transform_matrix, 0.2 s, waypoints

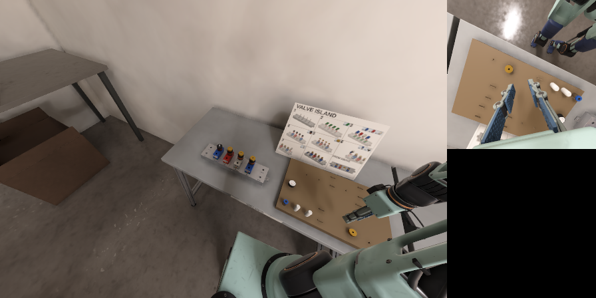R 332 -213 112, 0 1 -100, -58 81 0, 36. Base. Head 24 50. Camera -10 166 694, 59 26 -77, 40 -92 0
matrix: -0.815 -0.580 0.001 0.332 -0.580 0.815 0.005 -0.213 -0.004 0.003 -1.000 0.112; gripper: 0.036
base: 0.000 0.000 0.000
head: 0.413 0.874

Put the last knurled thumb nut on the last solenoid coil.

matrix: -0.773 -0.634 0.003 0.322 -0.634 0.773 0.003 -0.248 -0.004 0.001 -1.000 0.090
